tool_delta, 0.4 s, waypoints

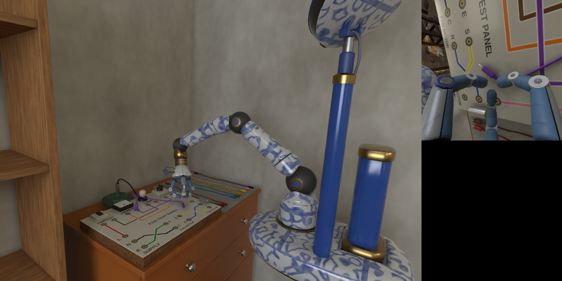R -110 465 1064, 12 88 -46, -21 47 86, 18, tips 0 -17 133, 15 9 132, -15 8 133. Base. Camera 1439, 1 18 98, 100 -4 0

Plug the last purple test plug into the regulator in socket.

R500502535499501501501i500500500m499500500 B500500500
